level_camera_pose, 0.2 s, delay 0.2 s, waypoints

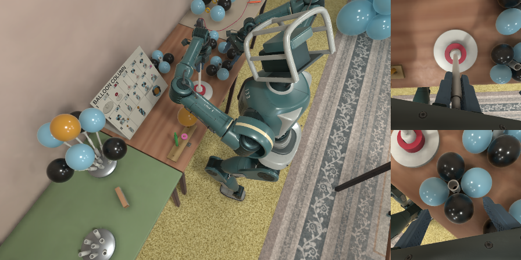R 197 1036 1009, -41 90 -17, -37 1 93, 90. L 26 941 838, 0 100 0, 68 -1 73, 14. Base. Camera 1144, 0 89 46, 100 0 0
R549759502459590483463501593090 L507735459500600500568499573014 B500500500

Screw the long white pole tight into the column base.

L506736460500600501599500489012 B499500500
